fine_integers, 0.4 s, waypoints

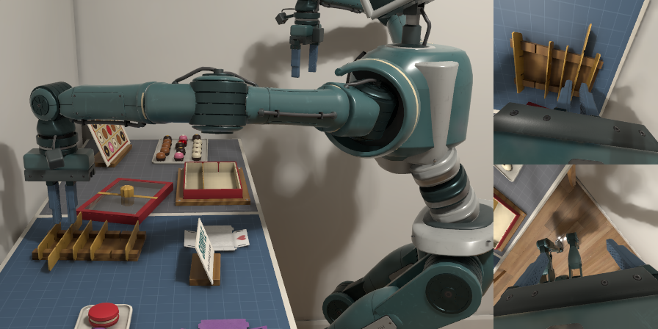R 352 -222 249, 0 0 -100, 0 -100 0, 110. L 498 536 64, -1 -1 -100, 88 47 -1, 16. Base. Camera -235 1248 467, 44 -85 -30, -89 -46 2
35194,-22217,24890,31414,1,-1,11000,49802,53551,6367,-16094,-26941,160,1581,0,0,0

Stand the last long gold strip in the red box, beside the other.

35198,-22228,24884,31414,2,-4,11000,49825,53542,3230,-16094,-26939,104,1582,-4,2,1
